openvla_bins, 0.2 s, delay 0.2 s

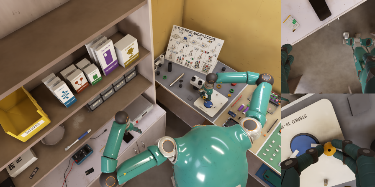R 476 30 1490, 7 55 83, -40 -75 53, 13, tips 0 -16 145, 12 14 146, -12 16 146. L -75 251 1216, 9 54 83, 98 -21 3, 126, tips 0 75 145, 12 -74 147, -12 -74 147. Base. Camera 1350, -9 -54 -84

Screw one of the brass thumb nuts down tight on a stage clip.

127 128 128 135 176 203 0 128 128 128 128 128 128 128 128 128 128 128 128 128 128 128 255 128 128 128 128 128 128 128 128 128 128 128 128
